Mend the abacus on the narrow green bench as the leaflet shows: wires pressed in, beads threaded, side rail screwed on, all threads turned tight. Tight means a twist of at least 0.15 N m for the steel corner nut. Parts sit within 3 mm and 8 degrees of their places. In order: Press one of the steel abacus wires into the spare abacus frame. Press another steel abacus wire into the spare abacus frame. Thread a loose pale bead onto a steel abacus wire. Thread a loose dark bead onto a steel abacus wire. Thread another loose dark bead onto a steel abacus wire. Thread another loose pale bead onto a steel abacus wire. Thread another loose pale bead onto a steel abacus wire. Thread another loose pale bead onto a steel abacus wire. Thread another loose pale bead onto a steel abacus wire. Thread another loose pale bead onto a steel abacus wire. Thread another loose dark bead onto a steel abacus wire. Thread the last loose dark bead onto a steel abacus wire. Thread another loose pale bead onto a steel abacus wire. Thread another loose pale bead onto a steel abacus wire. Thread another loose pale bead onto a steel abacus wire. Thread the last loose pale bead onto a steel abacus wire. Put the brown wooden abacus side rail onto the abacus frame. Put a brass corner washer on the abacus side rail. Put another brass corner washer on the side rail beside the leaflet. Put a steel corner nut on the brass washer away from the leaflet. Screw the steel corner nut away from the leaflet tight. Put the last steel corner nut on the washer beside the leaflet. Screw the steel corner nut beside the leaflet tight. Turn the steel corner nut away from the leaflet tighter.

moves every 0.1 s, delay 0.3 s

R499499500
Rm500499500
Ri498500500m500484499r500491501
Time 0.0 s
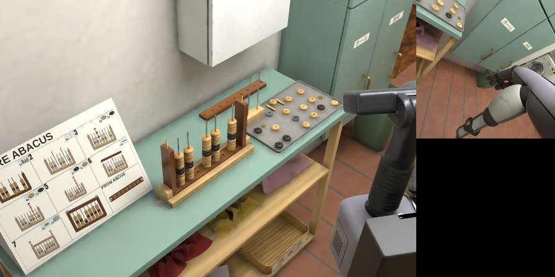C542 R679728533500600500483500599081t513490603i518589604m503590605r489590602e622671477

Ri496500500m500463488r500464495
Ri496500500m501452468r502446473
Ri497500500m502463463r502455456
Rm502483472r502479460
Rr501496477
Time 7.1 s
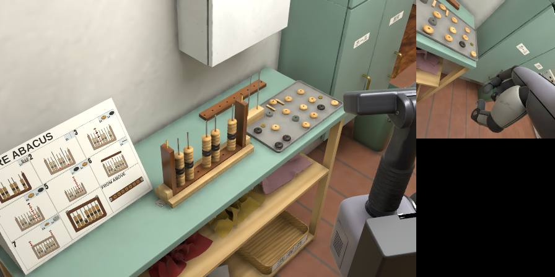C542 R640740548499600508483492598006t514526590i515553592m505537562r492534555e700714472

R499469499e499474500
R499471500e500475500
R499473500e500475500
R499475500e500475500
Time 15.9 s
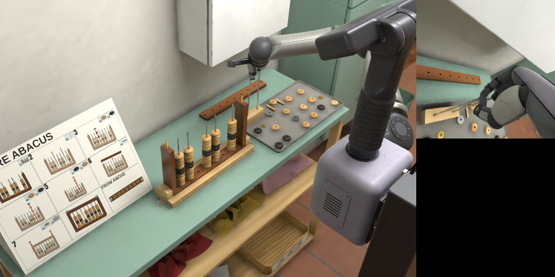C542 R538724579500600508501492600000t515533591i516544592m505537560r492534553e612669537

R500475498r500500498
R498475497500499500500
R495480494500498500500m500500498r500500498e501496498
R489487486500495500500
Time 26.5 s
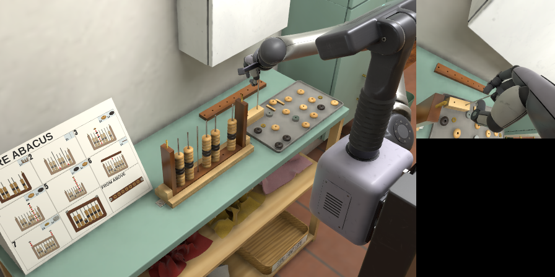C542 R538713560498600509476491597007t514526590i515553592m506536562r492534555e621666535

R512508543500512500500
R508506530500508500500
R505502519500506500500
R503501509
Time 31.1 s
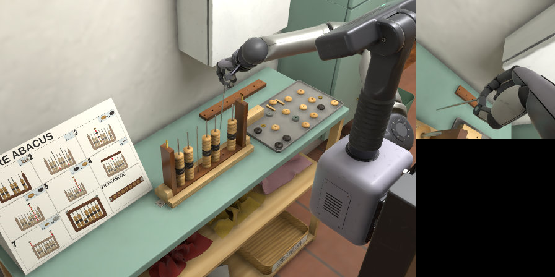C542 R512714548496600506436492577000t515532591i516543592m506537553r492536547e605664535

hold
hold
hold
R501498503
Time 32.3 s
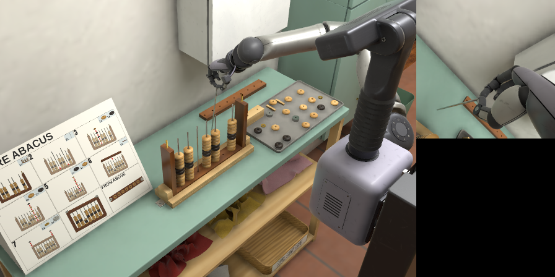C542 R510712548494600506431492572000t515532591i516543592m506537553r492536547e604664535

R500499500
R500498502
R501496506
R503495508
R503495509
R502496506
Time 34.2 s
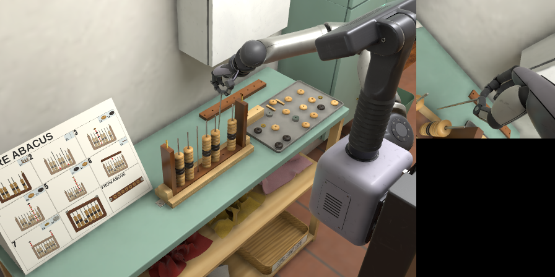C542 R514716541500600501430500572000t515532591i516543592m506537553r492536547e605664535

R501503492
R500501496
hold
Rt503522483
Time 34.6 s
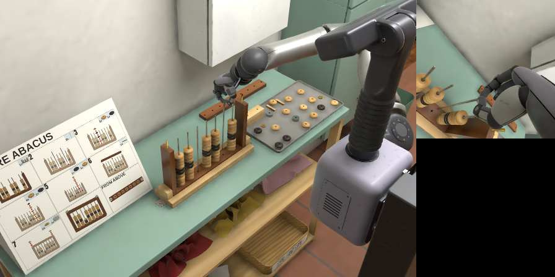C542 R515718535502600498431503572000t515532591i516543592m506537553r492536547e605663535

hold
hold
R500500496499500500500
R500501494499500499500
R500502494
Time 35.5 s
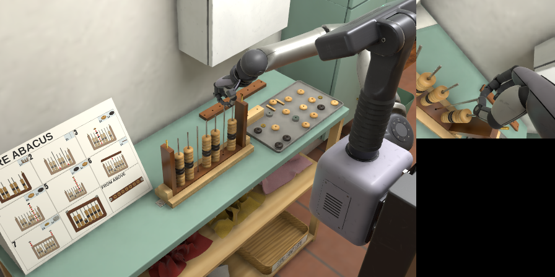C542 R515719534503600497431505572000t515532591i516543592m506537553r492536547e604664535

R500504499
hold
hold
hold
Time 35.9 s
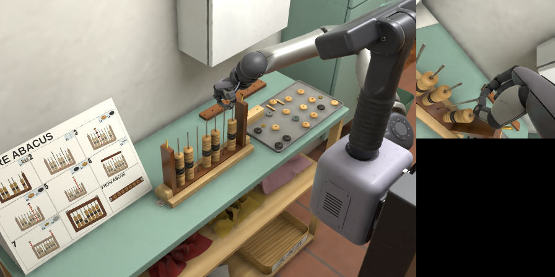C542 R515720534503600497431505572000t515532591i516543592m506537553r492536547e604664535

hold
R500500499
R500502499
R500503499
R500503498
R500503498
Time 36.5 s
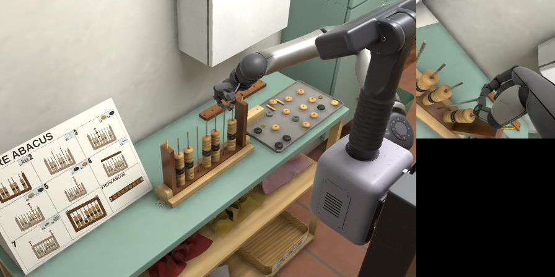C542 R515721534503600497431505572000t515532591i516543592m506537553r492536547e604665535

R499503498
R499504499
R500506499
R500508499
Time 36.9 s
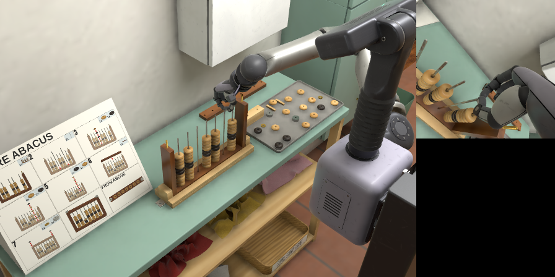C542 R515723533503600497431505572000t515532591i516543592m506537553r492536547e603665536

R500510500
R500511500
hold
R500510499
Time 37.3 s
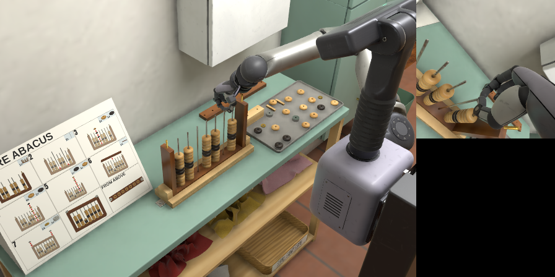C542 R515723533503600497431504572000t515532591i516543592m506537553r492536547e603665536

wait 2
R500506499
R500502499
R500500499
R500498499
R500497499
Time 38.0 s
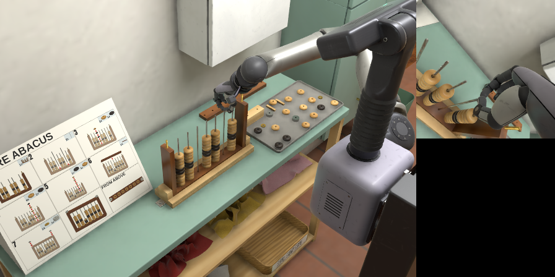C542 R515723533502600497431504572000t515532591i516543591m506537553r492536547e603665536

R500496499
hold
hold
hold
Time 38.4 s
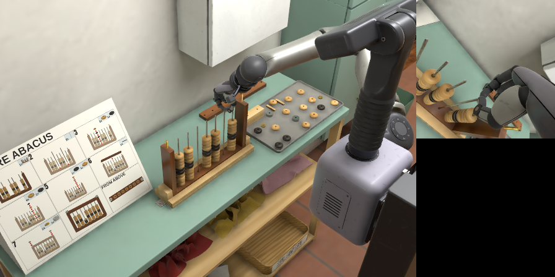C542 R515723534504600497431505572000t515532592i516543592m506537553r492536547e603665535

R500498499
R500499499t503517488i504484488
Rt501506496i501494496
Rt500499500i500501500
Rt500498500i500502500
Rt500496500i499504500
Rt500495500i499506500
Rt500494500i499509500m500499504r500499504
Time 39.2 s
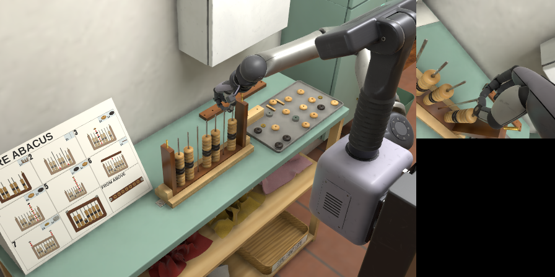C542 R515722534503600497431504572000t515531592i516544592m506537553r492536547e603665535

Rt500496499m500499506
Rt500498499m500499506r500499504
Ri500501499m499500505r500499505
R500499498m499500504
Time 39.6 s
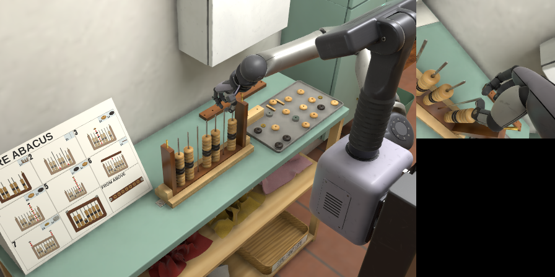C542 R515722534503600497431505572006t515526591i515552592m506536556r492535549e603665535

R500496498r500499504
R500491498r500500502
R499482499
R499475499e503495497
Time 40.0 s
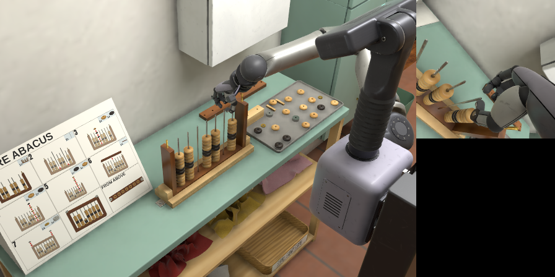C542 R515722533503600497431505572007t515525591i515553591m505536562r492534554e603664535

R499470499
R500470499
R500475499
R500482499
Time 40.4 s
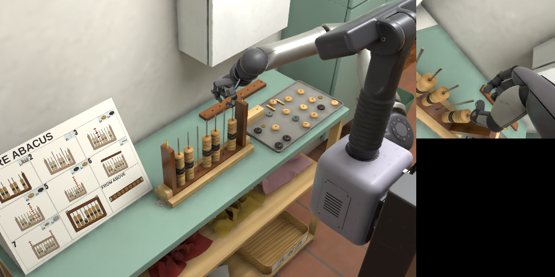C542 R515715533503600497431505572007t515525591i515553591m505536562r492534555e604663534

hold
hold
hold
hold
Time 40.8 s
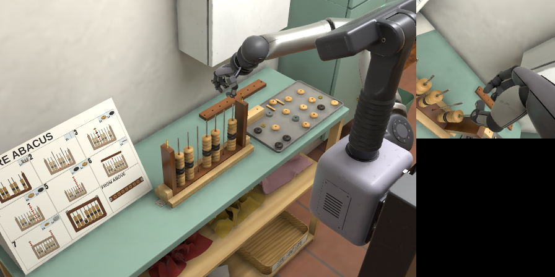C542 R515708534503600497431505572007t515525591i515553591m505536562r492534555e605660533

Rt500500501i500501502m500500501
R500499498t500494507i499508509m500501510
Rt500482514i500520514m499510528
Rt499471512i502530511m499535540
Rt500472506i505525504m500547533
Rt498482500i505513499m501543516
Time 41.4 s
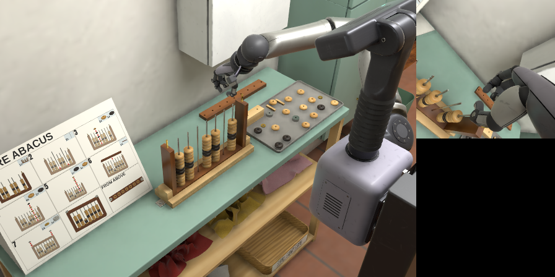C542 R515708533503600497431505572018t515519598i514562601m505537573r492534555e605660533

Rt499490498i504506498m502525502
Rm501511499
hold
Rm500502500
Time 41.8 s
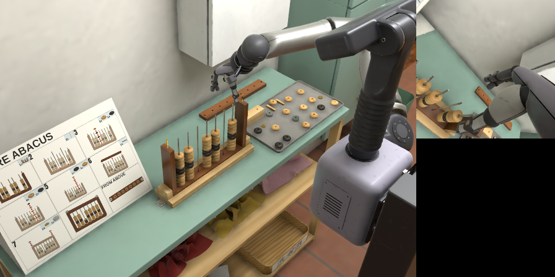C542 R515708533503600497431505572081t513491603i519585606m505586605r492534555e605660533

hold
Rt500502501i500501500m500499500
R501500501t500515502i500492500m500490500
R505502503t500517501i500489500m500488500
R512505509i500490500m500488500
R520508515t499510499i500491499m500488500
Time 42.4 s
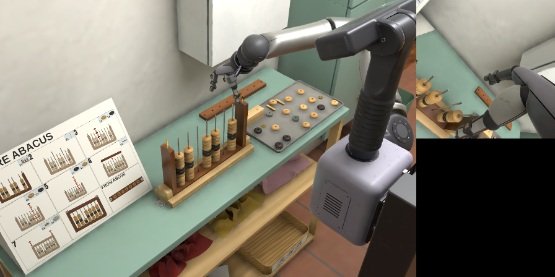C542 R515708533503600497431505572081t513490603i520586605m505589605r492534555e605660533

R529511523501500501500t499507500i500489500m500488500e532516508
R537514528t500508500i500490500m500489500e540522508
R541518532t501514499i500497500m500497499r500500499
R542522533t500503500i500497500m500497500r500500501
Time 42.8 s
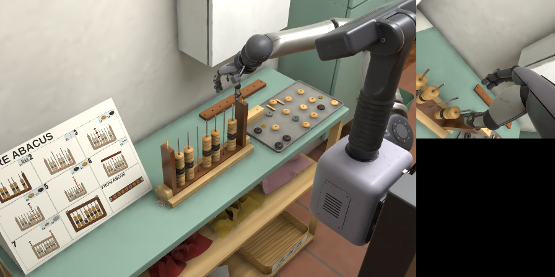C542 R520710538503600497431504572052t513508604i520572605m505573605r492534555e612663535

R541528532t500509499i500494499m500494499r500500499
R539533530501500500500t501519495i499486497m500487497r500500498
R535539528t500503500i500498500m500498500r499500500
R531544525501500501500t500492501i500504501m500503501r500500501
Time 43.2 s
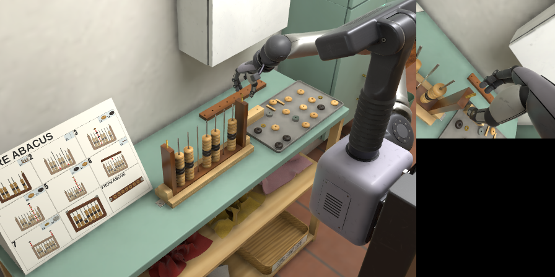C542 R535717549502600498430503572035t513518604i520565605m505566605r492534555e628672536

R528548522
R525551519m500503501
R523552517501500500500
R522552517
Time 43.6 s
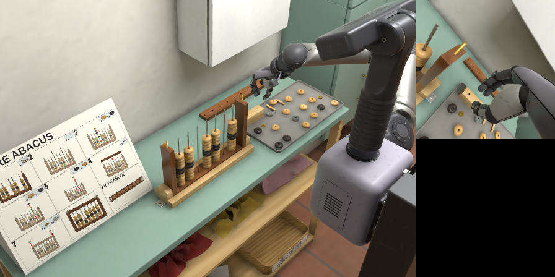C542 R547731559501600498430502572028t513521604i519561605m505562605r491534555e639682534

R520548515501500501500
R518541514
R514531510
R509521507
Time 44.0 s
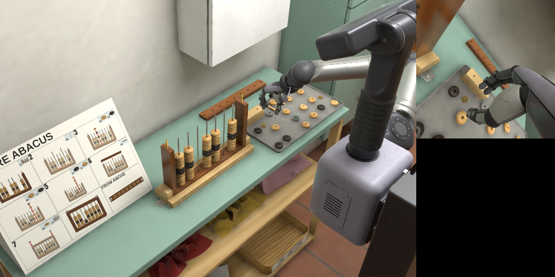C542 R557752567501600499430501572036t513515604i519563605m505563605r492534555e644689533

R505511503501500500500
hold
hold
hold
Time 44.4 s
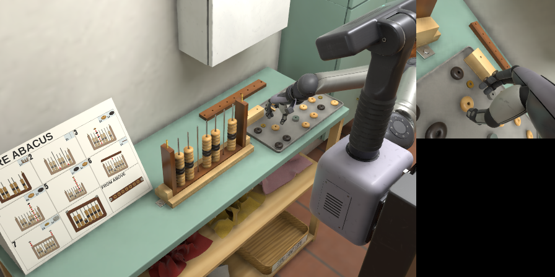C542 R561761570500600499430501572036t513515604i519563605m505563605r492534555e645691533

R499503500
R498507501
R498513501
R498517501
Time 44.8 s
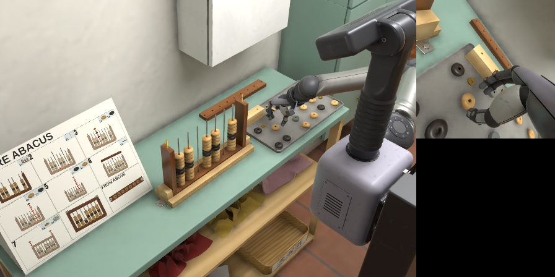C542 R561761570500600500430500572036t513515604i519563605m505563605r492534555e645691533

R499517500
R499513500
hold
hold
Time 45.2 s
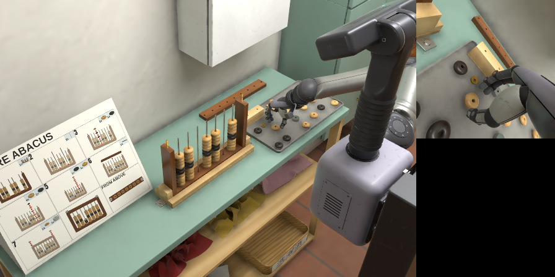C542 R561766570500600500430500572036t513515604i519563605m505563605r492534555e642692534

R500500499
Rt500504500i500495500m500496500
Rt500505500m500495500
Ri500495500m500495500
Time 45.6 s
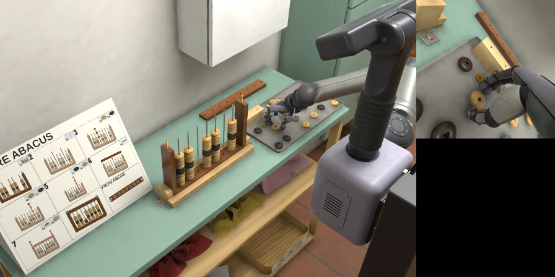C542 R560769571500600500430500572036t513515604i519563605m505563605r492534555e642692535

Rt500504500i500495500m500495500
Rt500503500
Rt500501501i500499500m500499500
Rt500503499i500497499m500498499r500500499
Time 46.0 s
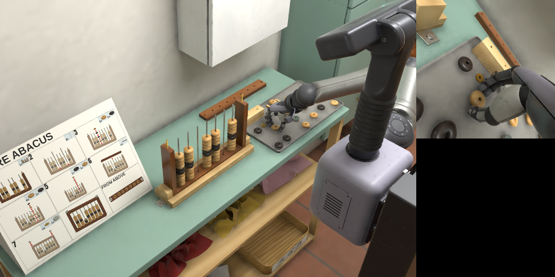C542 R561769570500600500430500572026t513520604i519558606m505558605r492534555e642692534

Rt500505499m500498499r500500497
R499499499t500506499i500495499m500496499
R499495499
R499488499r500500498
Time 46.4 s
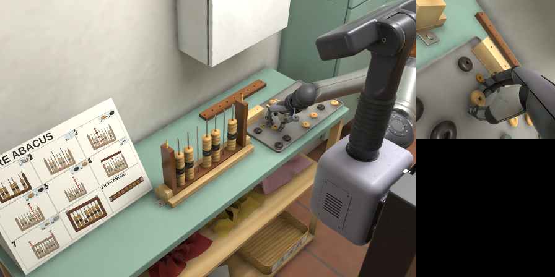C542 R561769570500600500430500572022t513521604i520556605m505556605r492534554e642692534

R499478498t501504499i500497500m500499500
R498468496r500501498
R494461490
R490457484t501503499i499497499
